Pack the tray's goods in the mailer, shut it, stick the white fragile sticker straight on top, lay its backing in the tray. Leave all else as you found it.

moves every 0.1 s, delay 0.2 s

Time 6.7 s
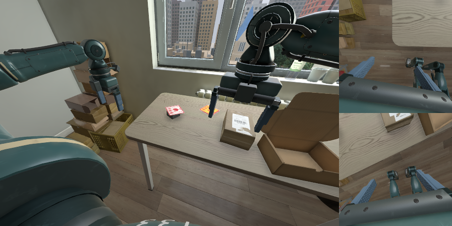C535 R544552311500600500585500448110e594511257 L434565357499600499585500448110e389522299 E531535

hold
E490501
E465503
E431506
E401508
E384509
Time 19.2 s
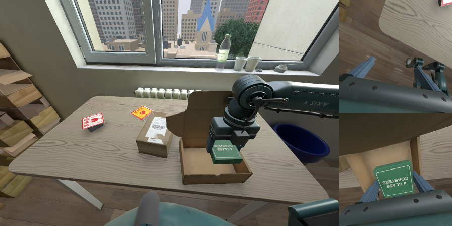C538 R541584304501600500600499503083e615531288 L366564286500600499599500514110e368520212 E492538

hold
R499514501
R499529502e499510503
R499536502e498511504
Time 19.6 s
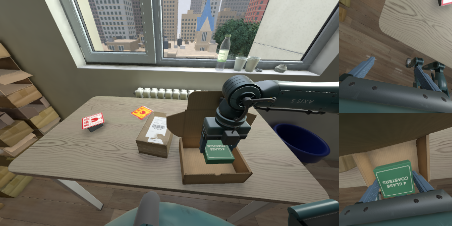C538 R538584304500600500600500503083e612530291 L366564286500600499599500514110e368520212 E492538

R498535501
R498534501
R499533501
R500525501
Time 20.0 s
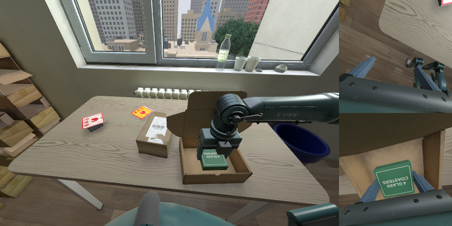C538 R537596305500600500600500503083e611535293 L366564286500600499599500514110e368520212 E492538

R500515500500500500514
R500506500
R500502500
hold
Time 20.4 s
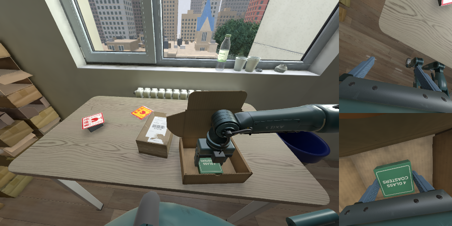C538 R537609305500600500600500503089e610540294 L366564286500600499599500514110e368520212 E492538

hold
hold
R500484499
R500467498
R500455496e504478495
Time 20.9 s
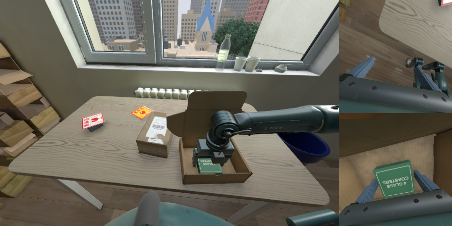C538 R537609305500600500600500503097e610540294 L366564286500600499599500514110e368520212 E492538

R503453495500501500460
R516463495500505500460
R531475496499510500460
R544486498499514500461
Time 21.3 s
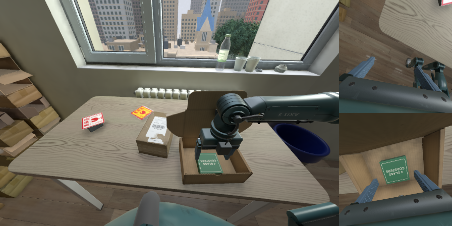C538 R537595304500600500600500502097e612533292 L366564286500600499599500514110e368520212 E492538

R549491499500516499500
R551494498500517499500
R552494498500517499500
R553493500500517500500
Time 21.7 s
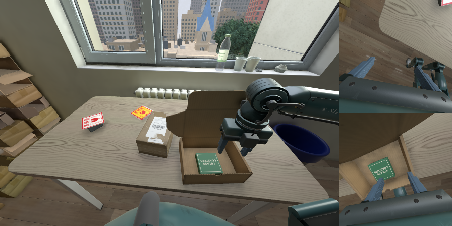C538 R551585303499600500599501487064e624534275 L366564286500600499599500514110e368520212 E492538

R551493502500517500500
R551493506500517499500
R548492510500517499500
R541493517500517499500
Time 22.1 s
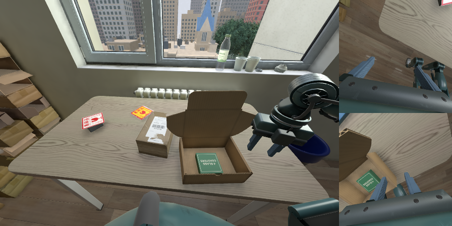C538 R576582303499600500591501459048e632540253 L366564286500600499599500514110e368520212 E492538

R532495525500517499500
R517498536500517499500
R504500543500517500500
R496502549500517500500
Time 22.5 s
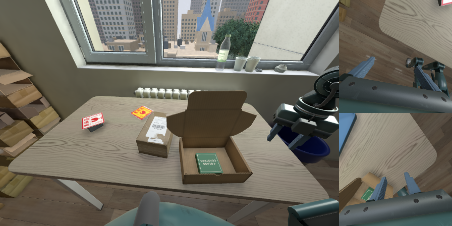C538 R592579308500600500580500440048e632542248 L366564286500600499599500514110e368520212 E492538

R492503550500517500500e487487543
R489505550500517499500e484485543
R489505549501517499500e482487541
R489506548501517500500e480493539
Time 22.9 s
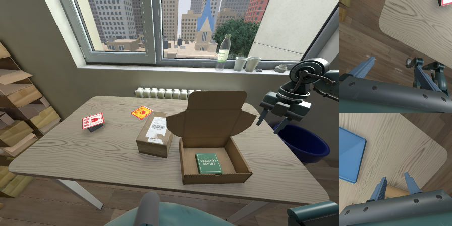C538 R594579326499600499563500422048e629538264 L366564286500600499599500514110e368520212 E492538

R488507547501518500500
R487509546501518500500
R487509546501518500500
R487509546501518500500
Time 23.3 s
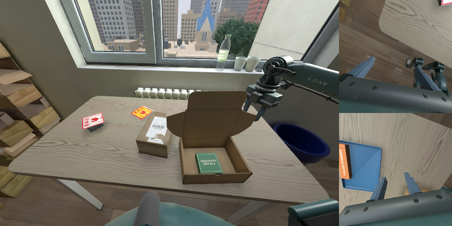C538 R589582349500600499537499407048e620534281 L366564286500600499599500514110e368520212 E492538

R487508546500518500500
R486509546500518500500
R487509543501517499500
R492505526501510499500
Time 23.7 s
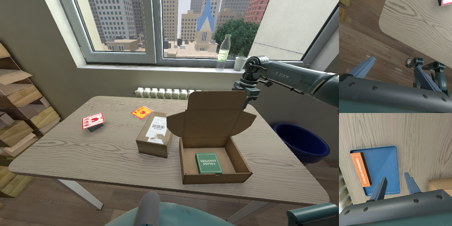C538 R585585366500600499515499401048e607533297 L366564286500600499599500514110e368520212 E492538

R496502509501504500500
hold
hold
hold
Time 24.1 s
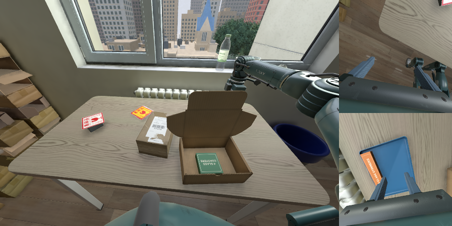C538 R581588380500600499496499400048e594535306 L366564286500600499599500514110e368520212 E492538

hold
B501498501
B506492505
B512483510
B518476514
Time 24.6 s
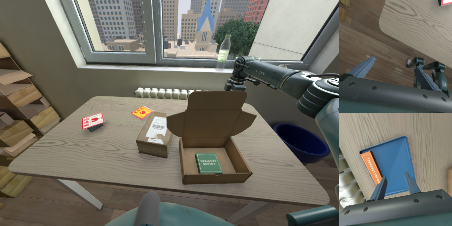C538 R581588380500600500495500400048e595535306 L366564286500600499599500514110e368520212 E492538

R501501501 B521472517
B521472517
B519475515
B514482511
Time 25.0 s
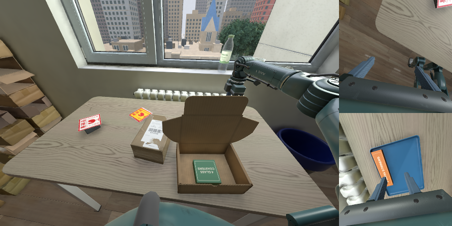C538 R581588380500600500495500400048e595535308 L366564286500600499599500514110e369520213 E492538

B507490506
hold
hold
hold
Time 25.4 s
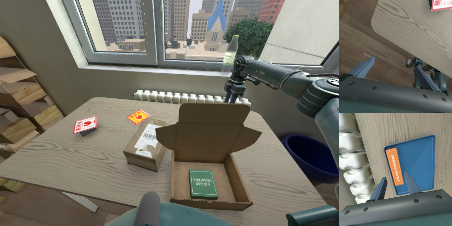C538 R581588380500600500495500400048e594535306 L366564286500600499599500514110e367520212 E492538

hold
hold
hold
R499521500
R499540500
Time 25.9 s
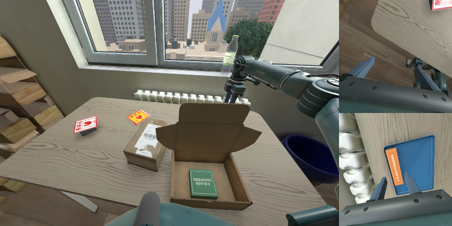C538 R581588380500600500495500400048e594535306 L366564286500600499599500514110e368520212 E492538

R499543500
R499531500
R499523500
R500518500
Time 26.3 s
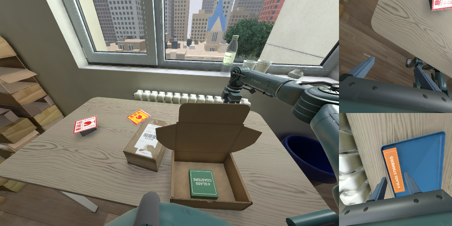C538 R580599380500600500495500400048e594540306 L366564286500600499599500514110e368520212 E492538

R500510500
hold
hold
R500502500500500500494
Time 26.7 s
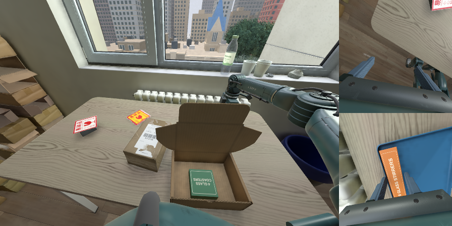C538 R580608380500600500495500400047e594543307 L366564286500600499599500514110e368520212 E492538

hold
R500502499499500500494
R500502499499500500494
R500502499499500500494
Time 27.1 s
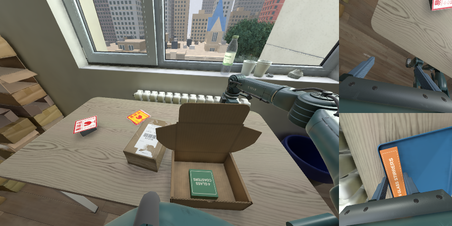C538 R580608381500600501495501400042e594543307 L366564286500600499599500514110e368520212 E492538

hold
hold
R500502499499500500494
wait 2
R500490499
R499478498
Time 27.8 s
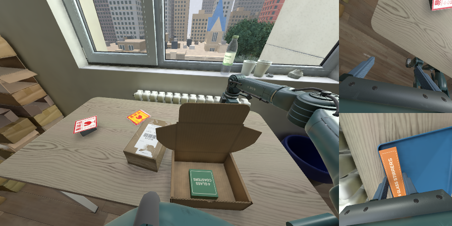C538 R580608381500600501495501400037e594543307 L366564286500600499599500514110e368520212 E492538

R495470496500499500500
R491469491500497500500
R485470485500493500500
R479471479499491500500
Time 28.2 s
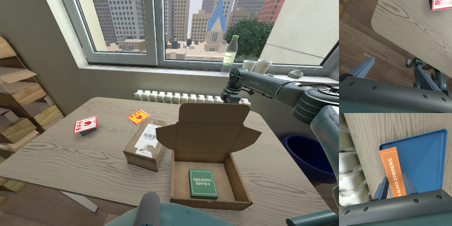C538 R579599379500600500496500400037e595540306 L366564286500600499599500514110e368520212 E492538

R476471476499490500500
R476473477499490500500
R485483485499493500500
R495494495
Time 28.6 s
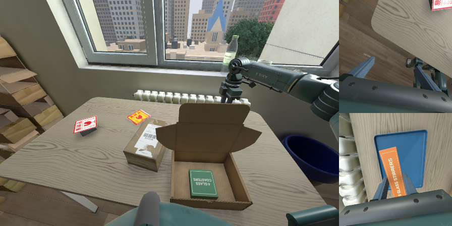C538 R570586370500600500510500400037e600535302 L366564286500600499599500514110e368520212 E492538

hold
hold
B499500500
B493499497
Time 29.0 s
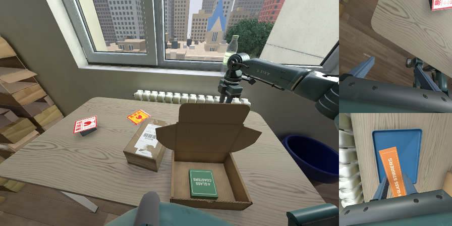C538 R568584368500600499514499401037e601533301 L366564286500600499599500514110e368520212 E492538

B481496491
B468492484
R501499498 B456489479
B447487475
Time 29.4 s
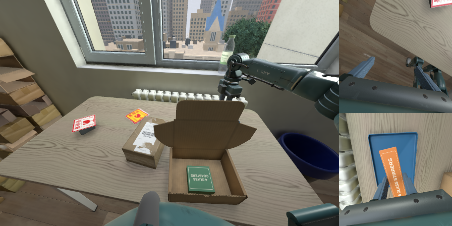C538 R568584368501600498514498401037e600533303 L366564286500600499599500514110e367520213 E492538

B441486473
B439485472
B440486472
B444487473
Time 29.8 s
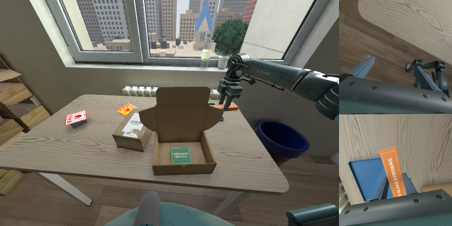C538 R568584368500600499514499401037e599533305 L366564286500600499599500514110e366520214 E492538

B452489477
B461491481
B474494487
B487497493
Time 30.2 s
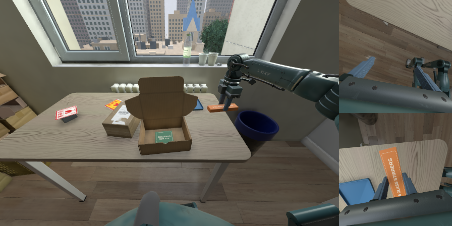C538 R568584368500600499514499401037e600533304 L366564286500600499599500514110e367520214 E492538

hold
hold
hold
hold
